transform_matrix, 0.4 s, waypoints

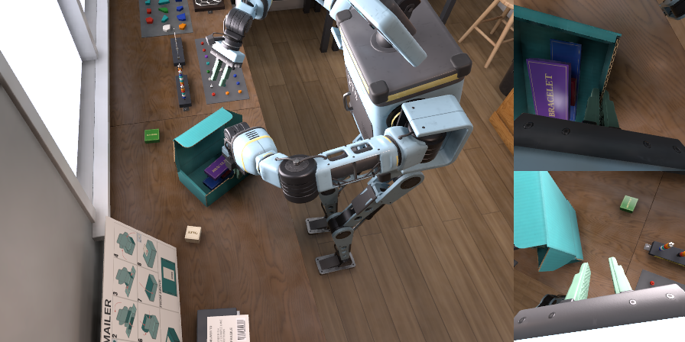R 513 -245 238, 41 33 -85, 56 -82 -5, 32. L 487 36 57, 1 1 -100, -56 83 0, 3. Base. Camera 599 837 1252, -12 -55 -82, -98 18 3
right matrix: 0.718 0.564 0.408 0.513 0.461 -0.824 0.328 -0.245 0.521 -0.047 -0.852 0.238; gripper: 0.032
left matrix: -0.829 -0.559 0.010 0.487 -0.559 0.829 0.008 0.036 -0.013 0.001 -1.000 0.057; gripper: 0.003
base: 0.000 0.000 0.000

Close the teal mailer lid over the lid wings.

right matrix: 0.718 0.564 0.408 0.513 0.461 -0.825 0.328 -0.245 0.521 -0.047 -0.852 0.238
left matrix: -0.643 -0.766 0.010 0.467 -0.766 0.643 0.006 0.020 -0.011 -0.004 -1.000 0.057; gripper: 0.000
